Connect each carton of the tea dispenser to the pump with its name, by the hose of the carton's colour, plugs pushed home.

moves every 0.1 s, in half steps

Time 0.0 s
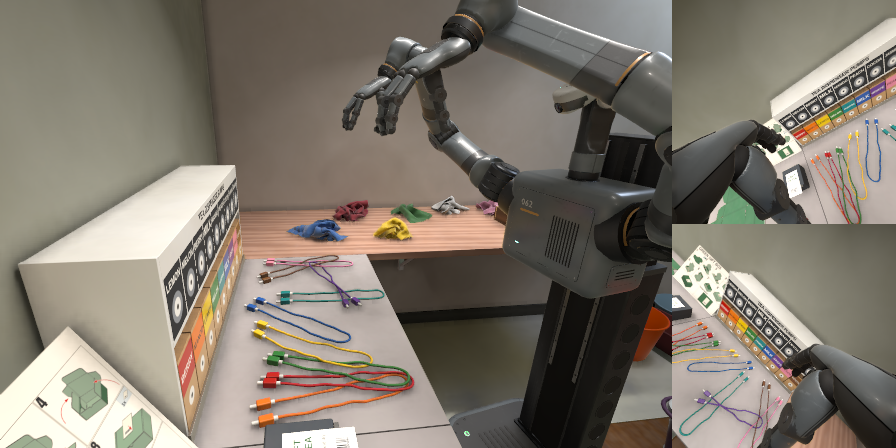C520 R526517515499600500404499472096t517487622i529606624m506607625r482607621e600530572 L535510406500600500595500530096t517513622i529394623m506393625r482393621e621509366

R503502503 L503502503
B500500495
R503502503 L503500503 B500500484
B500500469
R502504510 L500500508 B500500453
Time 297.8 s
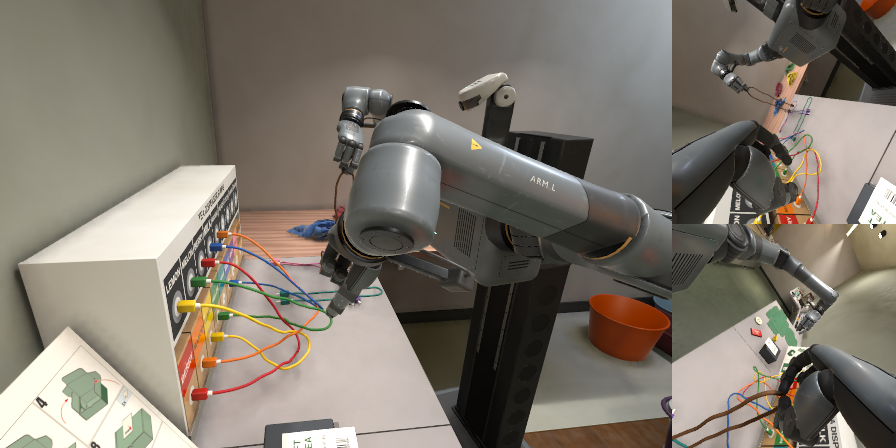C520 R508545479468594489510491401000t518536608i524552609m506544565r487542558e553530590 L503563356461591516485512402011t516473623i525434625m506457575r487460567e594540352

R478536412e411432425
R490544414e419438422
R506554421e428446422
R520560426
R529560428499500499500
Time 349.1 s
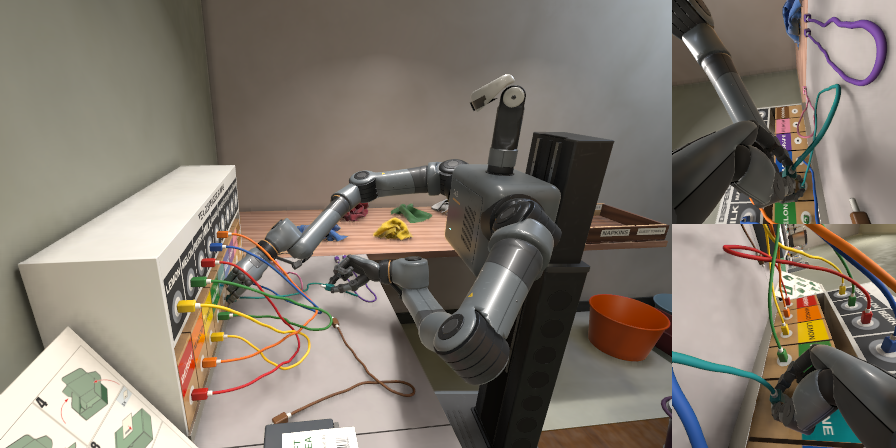C520 R434623459433574496486482403002t516532623i524557624m506545563r486543557e527572553 L501620465414543471544532416001t516465623i525440624m506455564r486457556e557592375

R483504503500492500500
R475506507500484500500t504524491
R469506507500482500500
R465506508499482501500
R468504511499486501500
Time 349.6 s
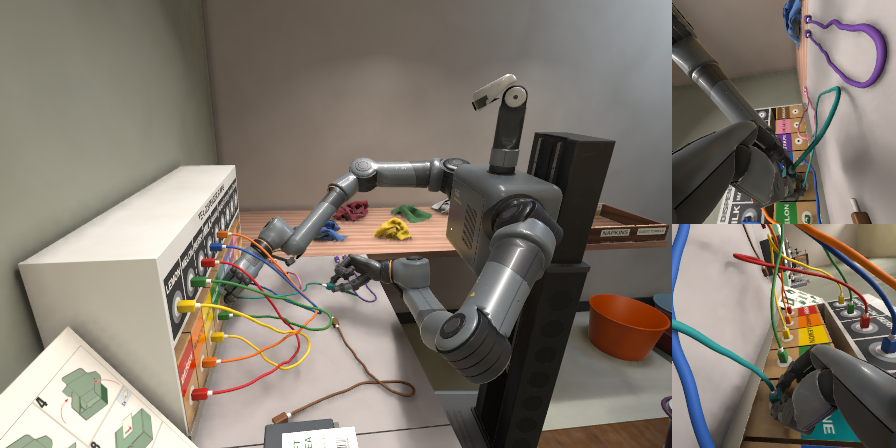C520 R431624459434574486500481402003t518532623i524557624m506545563r486543556e525561546 L502620466414542471544532416001t516465623i525440624m506455564r486457556e557592375

R466504513500490500500
R466504513501496501500
R469506510
R478510506499514501500
R493512499499522499500
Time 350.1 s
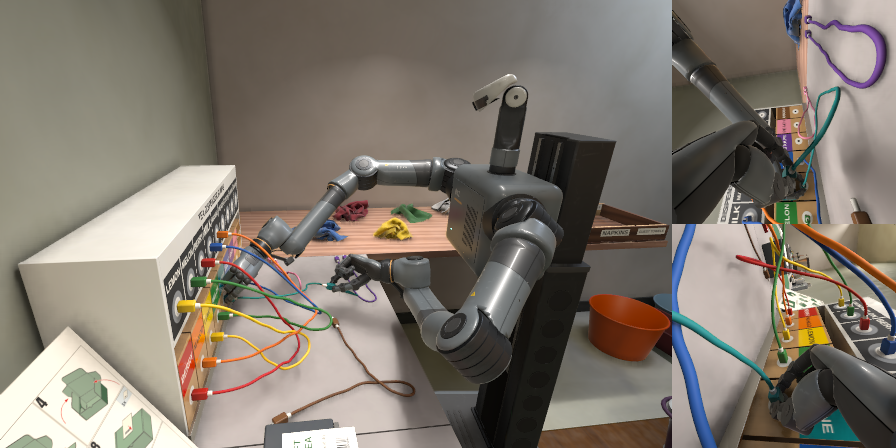C520 R431623459434574487499482402003t519532623i524557624m506545563r486543556e525559545 L502620465414543471544532416001t516465623i525440624m506455564r486457556e557592375

R500508500500524497500
R503506500500520500500
R503502503500516500500
R501502501500510500500e502534477
R500502503t505522492i498478490e499520475 L499502504
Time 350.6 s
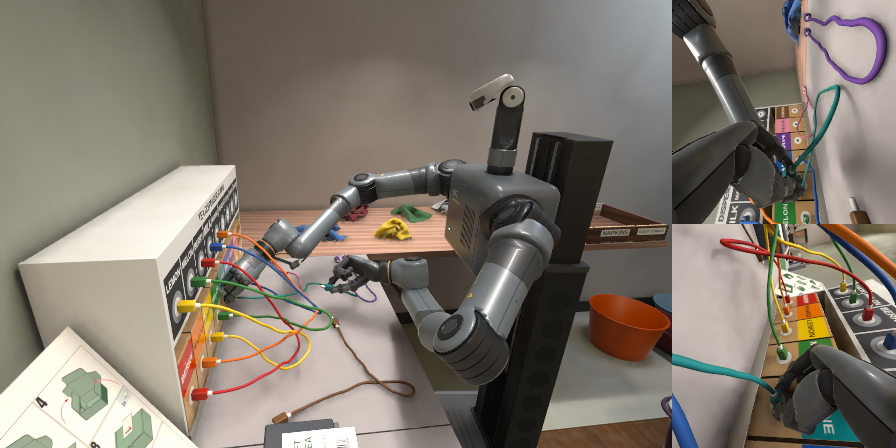C520 R432624459433574497485482403002t515532623i524557624m506545563r486543556e527574552 L500620465414543471544532416001t516465623i525440624m506455564r486457556e557592375

R500502506e496506475
Rt505520493i498481491e495500473
Rt506522492i498479489
hold
Rt504515496i499485494
Rt501504499i500496499
Rt500499500i500501500
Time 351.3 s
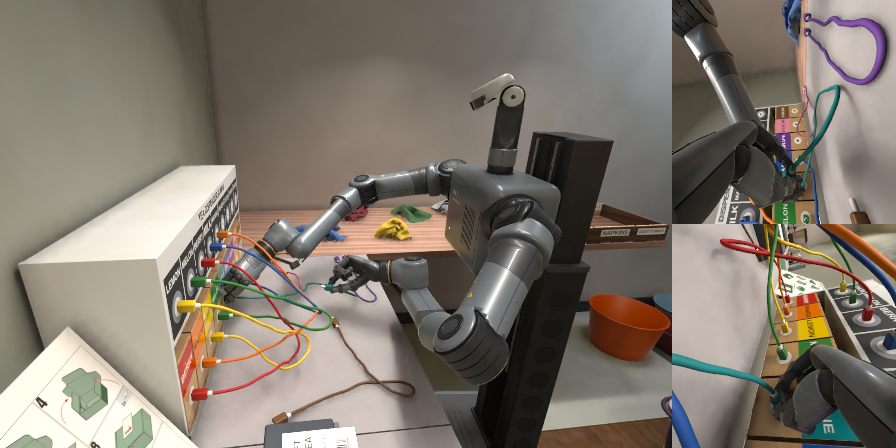C520 R432624459433574497485482403003t515532623i524558625m506545563r486543556e527575552 L501620465414543471544532416001t516465623i525440624m506455564r486457556e557592375

Rt500498500i500501500
Rt500498500i500501500
R500502503t500497500i500501500
Rt501495500i501506500m500499503r500499502
R500502500t501496501i501507500m500499507r500499505
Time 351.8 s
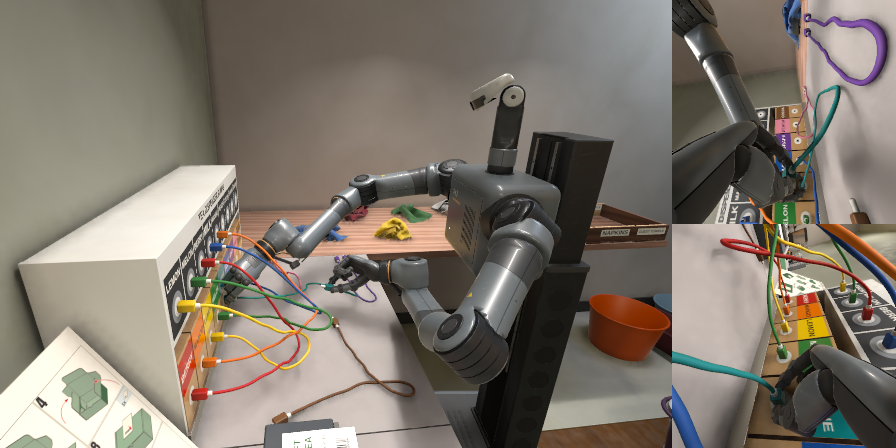C520 R432624460433574497485482403009t515528623i525562625m506545564r486543557e528575552 L501620465414543471544532416001t516465623i525440624m506455564r486457556e557592375

Rm500498507
Ri500502500m500500507r500499506
Rt501500500m500500505 L499502501
Rr500499505
R504500501r500500506
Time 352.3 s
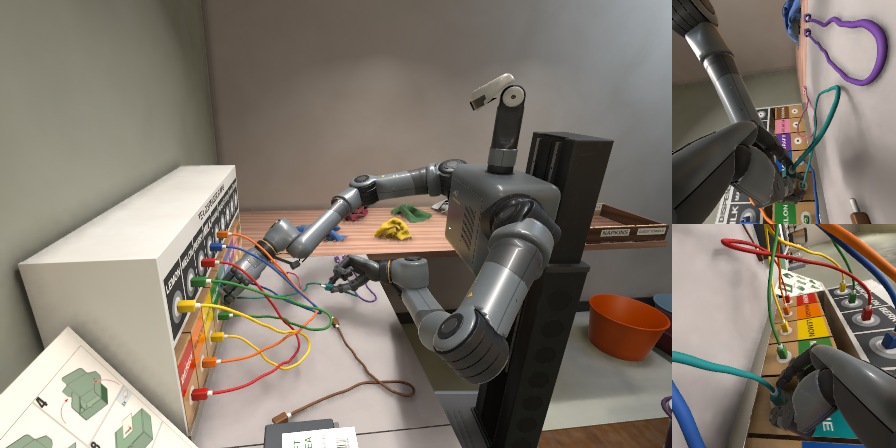C520 R432623460432574497485482403013t517526624i525567625m506543574r487540563e528575552 L501620465414543471544532416001t516465623i525440624m506455564r486457556e557592375

R513494504r500500507
R524488509500502500500r500500506
R535480519499508499500m500500501r500500501
R538474535500520497500r500500497e508506521
R530468558500538497500
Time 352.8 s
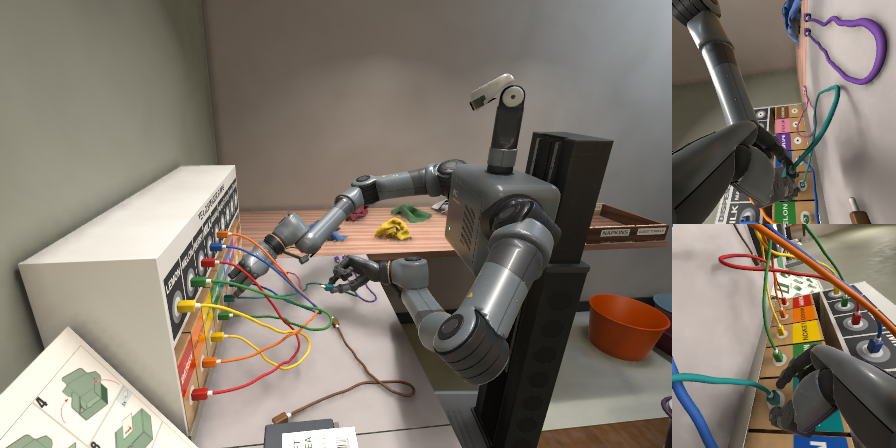C520 R438620462433574499481482404013t517526624i525567625m506543575r487540570e530577560 L501620465414543471544532416001t516465623i525440624m506455564r486457556e557592375

R518466580500550497500 L499502504
R508470597499554499500
R501480608500554500500
R501492610501554499500
R504504610503552500500e501502501
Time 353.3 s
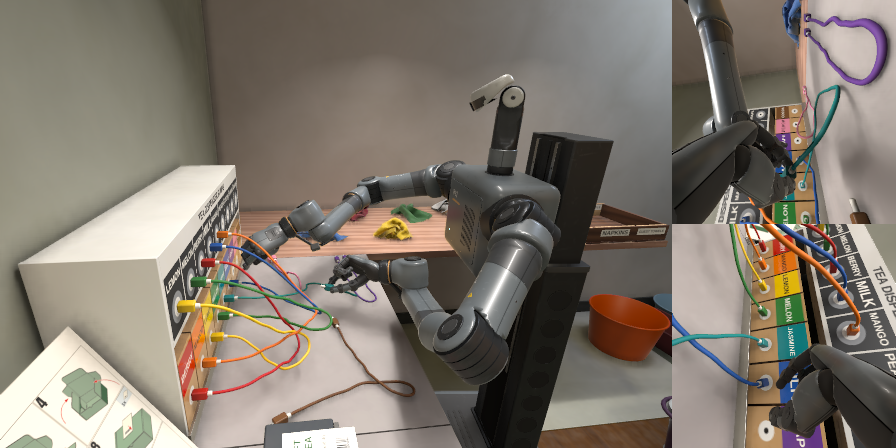C520 R442612486440575528440482422013t517526624i525567625m506543575r487540567e536580571 L501620465414543471544532416001t516465623i525440624m506455564r486457556e557593375

R509520607503552500500e503506500
R512532604503548500500e503512497 L500502503
R517538606503544500500e506518500
R519538605503538503500e509516505
R521534607504534504500e515510514
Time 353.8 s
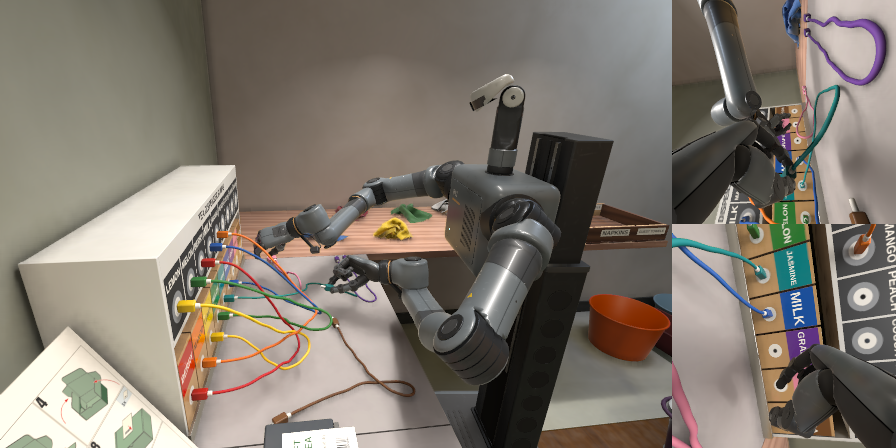C520 R445617515457574552413482454013t517526624i525567625m506543575r487540567e543583579 L501621465414543471544532416001t516465623i525440624m506455564r486457556e557593375

R521532607504528504500e515504516
R515536604503524503500
R506540593504520501500
R496542572
R492538550501504501500
